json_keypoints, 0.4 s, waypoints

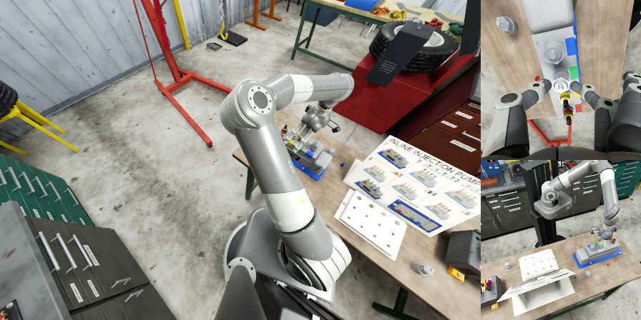R 576 44 182, 0 0 -100, -82 57 0, 36, tips 0 -30 176, 30 115 165, 0 29 178, -30 117 164. Base. Camera 2 180 820, 46 17 -87, 35 -94 0
{"arm": {"points": [575.5, 44.0, 302.5, 599.0, 28.3, 182.6, 552.9, 59.9, 182.4], "thumb": [0.0, -30.4, 175.8], "index": [30.3, 115.1, 164.7], "middle": [0.0, 28.8, 178.3], "ring": [-30.3, 116.6, 163.8]}, "base": [0.0, 0.0, 0.000]}

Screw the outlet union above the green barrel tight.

{"arm": {"points": [575.3, 43.2, 312.9, 600.0, 28.9, 193.0, 551.5, 57.6, 192.8], "thumb": [0.0, -30.7, 175.8], "index": [30.3, 123.6, 157.7], "middle": [0.0, 28.3, 178.3], "ring": [-30.3, 124.3, 157.4]}, "base": [0.1, 0.0, 0.001]}
